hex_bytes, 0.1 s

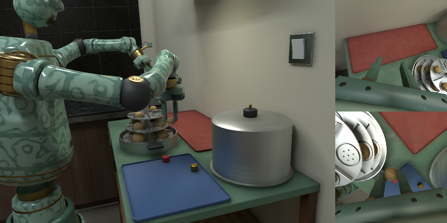R -5 259 938, 0 100 0, 97 0 -24, 29. L -72 132 1323, 62 77 -13, -22 1 -98, 44. Base. Camera 399, -2 24 97, 100 6 0

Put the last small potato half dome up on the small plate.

8AC74C778800800800FF5800800800800800800987800800800
